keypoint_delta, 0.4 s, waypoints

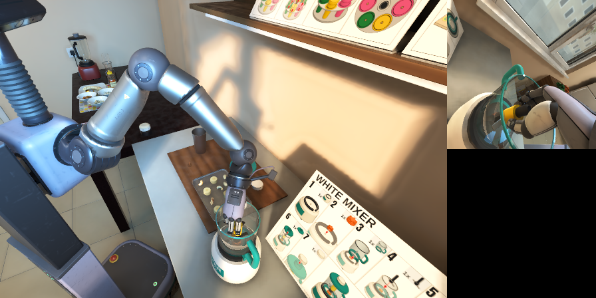R 33 541 345, 0 100 0, -29 0 -96, 19, tips 13 22 104, 20 55 105, 5 53 105, -8 36 46. Base. Camera 726, 0 62 78, 100 1 0

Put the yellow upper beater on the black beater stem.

R500509500495500487504500515t501515496i499493498m501492497r500500500 B500500500
